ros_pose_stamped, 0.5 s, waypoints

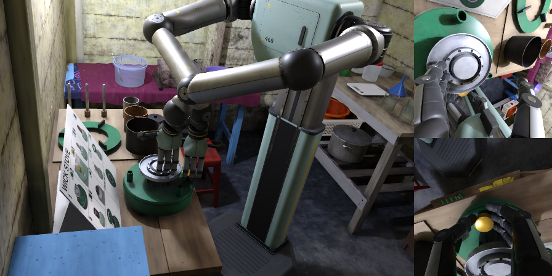R 421 -47 87, 1 0 -100, 68 73 1, 25, tips 0 -21 144, 23 14 145, 0 22 147, -23 24 147. L 499 -110 167, -23 -43 -87, -43 -76 49, 126, tips 0 76 145, 23 -74 147, 0 -70 148, -23 -74 147. Base. Camera 1170 642 846, -65 -56 -52, -71 69 14
right_pose: {position: {x: 0.4205, y: -0.0468, z: 0.0874}, orientation: {x: 0.367, y: 0.930, z: 0.003, w: 0.002}}
right_gripper: {position: 0.0251}
right_thumb: {thumb_x: 0.0000, thumb_y: -0.0211, thumb_z: 0.1444}
right_index: {index_x: 0.0230, index_y: 0.0144, index_z: 0.1449}
right_middle: {middle_x: 0.0000, middle_y: 0.0217, middle_z: 0.1466}
right_ring: {ring_x: -0.0230, ring_y: 0.0240, ring_z: 0.1470}
left_pose: {position: {x: 0.4994, y: -0.1103, z: 0.1670}, orientation: {x: 0.937, y: -0.242, z: -0.058, w: 0.245}}
left_gripper: {position: 0.1261}
left_thumb: {thumb_x: 0.0000, thumb_y: 0.0755, thumb_z: 0.1450}
left_index: {index_x: 0.0230, index_y: -0.0739, index_z: 0.1466}
left_middle: {middle_x: 0.0000, middle_y: -0.0703, middle_z: 0.1479}
left_ring: {ring_x: -0.0230, ring_y: -0.0741, ring_z: 0.1465}
base: {forward: 0.0000, left: 0.0000, turn_left: 0.000}

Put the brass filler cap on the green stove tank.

right_pose: {position: {x: 0.4215, y: -0.0478, z: 0.0853}, orientation: {x: 0.367, y: 0.930, z: 0.001, w: 0.000}}
right_gripper: {position: 0.0422}
right_thumb: {thumb_x: 0.0000, thumb_y: -0.0297, thumb_z: 0.1444}
right_index: {index_x: 0.0230, index_y: 0.0274, index_z: 0.1460}
right_middle: {middle_x: 0.0000, middle_y: 0.0312, middle_z: 0.1467}
right_ring: {ring_x: -0.0230, ring_y: 0.0322, ring_z: 0.1466}
left_pose: {position: {x: 0.4979, y: -0.1106, z: 0.1504}, orientation: {x: 0.927, y: -0.243, z: -0.070, w: 0.277}}
left_thumb: {thumb_x: 0.0000, thumb_y: 0.0757, thumb_z: 0.1449}
left_index: {index_x: 0.0230, index_y: -0.0741, index_z: 0.1465}
left_middle: {middle_x: 0.0000, middle_y: -0.0905, middle_z: 0.1388}
